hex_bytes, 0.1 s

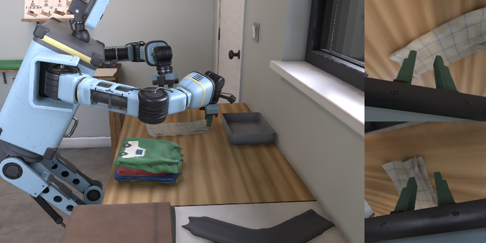R 107 530 1388, -3 91 42, 11 42 -90, 31. L -69 486 1533, 8 98 -17, 88 -15 -46, 31. Base. Camera 602, 0 36 93, 100 0 0

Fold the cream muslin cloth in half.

8027F58068057F0865B8682A81480B7EF7EB7E2B73800800800
